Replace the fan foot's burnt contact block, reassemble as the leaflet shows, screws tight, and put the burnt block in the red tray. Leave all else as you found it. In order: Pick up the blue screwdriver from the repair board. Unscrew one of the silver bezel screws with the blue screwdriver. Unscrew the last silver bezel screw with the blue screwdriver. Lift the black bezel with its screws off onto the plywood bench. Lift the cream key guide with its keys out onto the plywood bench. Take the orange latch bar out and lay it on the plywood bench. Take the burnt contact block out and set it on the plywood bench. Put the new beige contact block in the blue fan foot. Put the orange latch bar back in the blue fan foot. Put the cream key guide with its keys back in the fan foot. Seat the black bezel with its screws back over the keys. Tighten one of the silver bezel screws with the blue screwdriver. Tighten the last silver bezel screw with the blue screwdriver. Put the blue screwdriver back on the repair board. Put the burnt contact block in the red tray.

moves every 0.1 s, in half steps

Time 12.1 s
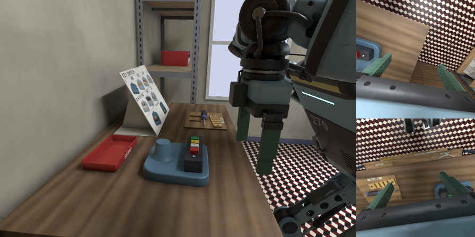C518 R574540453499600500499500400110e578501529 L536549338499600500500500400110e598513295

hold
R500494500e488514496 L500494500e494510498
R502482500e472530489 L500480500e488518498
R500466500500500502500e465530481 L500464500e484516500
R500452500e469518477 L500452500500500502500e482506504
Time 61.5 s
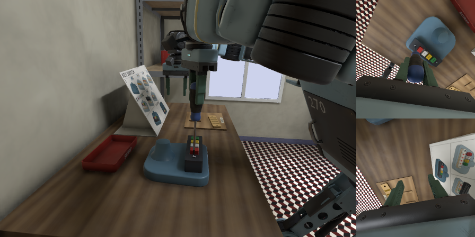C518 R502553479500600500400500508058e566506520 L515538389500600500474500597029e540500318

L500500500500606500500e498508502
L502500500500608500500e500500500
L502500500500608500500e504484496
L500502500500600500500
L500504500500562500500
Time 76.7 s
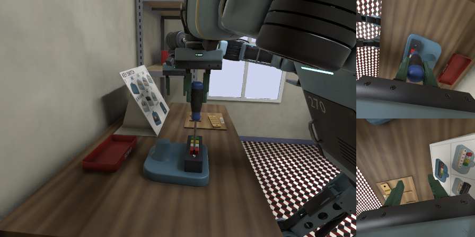C518 R502553479500600500400500508058e566506520 L516538389500600500401500514029e541497318

L500500500500616500500
L500500502502616500500e496510504
L500500500502616500500
L500500500500616500500
L500500500500616500500e498510500
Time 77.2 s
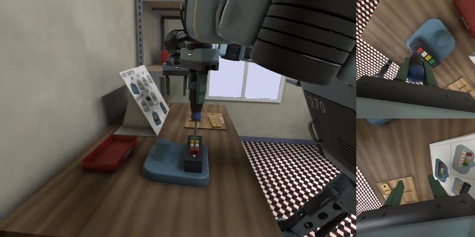C518 R502553479500600500400500508058e566506520 L516538389500600500467500594029e540501318

L500500502500616500500
L500498500502616500500
L500500500502616500500e498510500
L500502500500608500500
L502508500500568500500
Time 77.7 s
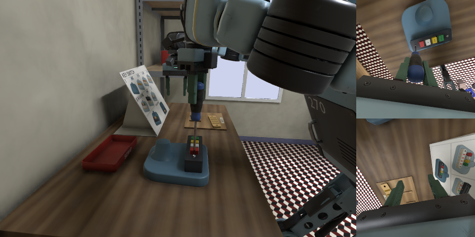C518 R502553479500600500400500508058e566507520 L516538389500600500563500578029e539503319

L500514500500518500500e502500494
L500510500500456500500e506476494
L500506500500408500500e508470492
L500506500500388500500
L498506500500382500500
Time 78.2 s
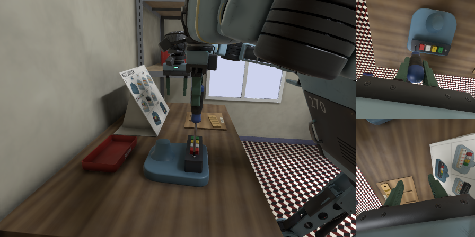C518 R502553479500600500400500508058e566506520 L516539389499600500506500600029e540499317

L498506500500382498500e502490498
L498506500500382500500
L500506500500382500500e506484496
L500506500500382500500
L500506500500382500500
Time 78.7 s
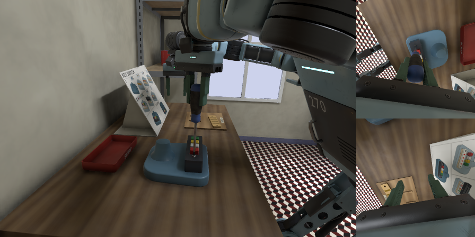C518 R502553479500600500400500508058e566506520 L516539389500600500414500551029e541495317

L500506500500384500500e506484498
L500506500500384500500
L498506500500382500500
L498506500500382500500e504484502
L498506500500384500500
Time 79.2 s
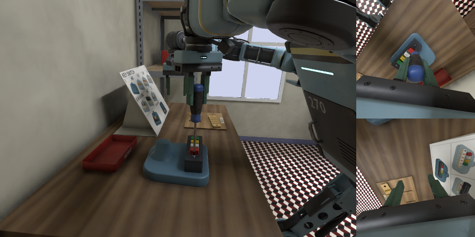C518 R502553479500600500400500508058e566506520 L516539389500600500415500447029e543491317

L500506500500388500500
L500506500500392500500
L500506500500388500500
L500506500500386500500
L500506502500384500500e506482504
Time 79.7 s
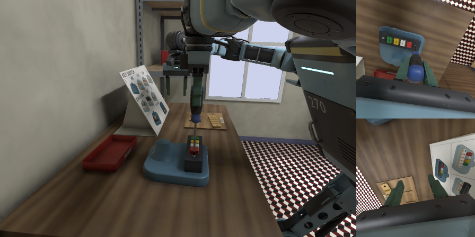C518 R502553479500600500400500508058e566506520 L516539389500600500503500400029e544488317

L500506502500382500500
L500506502498382500500e508478504
L498506500500382500500
L498506500500384500500e510478502
L500506500500386500500
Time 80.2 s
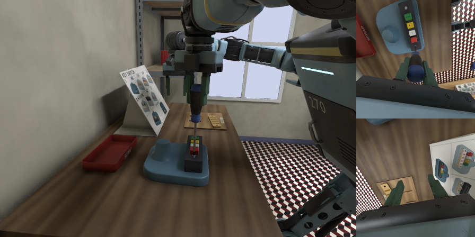C518 R502553479500600500400500508058e566506520 L516539389500600500590500456029e546482318

L500506502498422500500
L500506500500468500500
L500506500500494500500
hold
R500500498500500500508 L498504500
